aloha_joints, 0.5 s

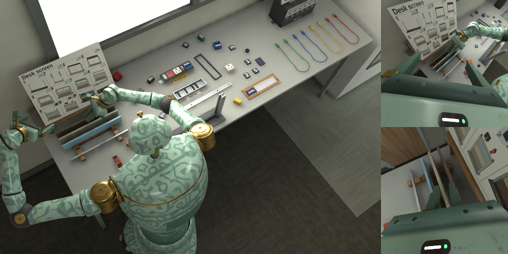R joints 72 8 -66 64 -115 64 -54, 601 88 874, 14 70 -70, 98 -21 -1, 23. L joints 83 72 -42 102 -93 89 -49, 519 309 1172, 45 -65 -61, -82 -57 0, 110. Torso joints 278. Base. Camera -414 315 2642, 34 -32 -88, -58 -81 8
[1.452, 1.263, -0.731, 1.787, -1.617, 1.547, -0.856, 1.00, 1.254, 0.139, -1.157, 1.117, -2.014, 1.121, -0.937, 0.21, 0.278, 0.000, 0.000, 0.000]

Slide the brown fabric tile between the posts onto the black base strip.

[1.451, 1.266, -0.730, 1.790, -1.615, 1.547, -0.855, 1.00, 1.253, 0.141, -1.157, 1.123, -2.016, 1.121, -0.933, 0.21, 0.278, 0.043, -0.027, 0.167]
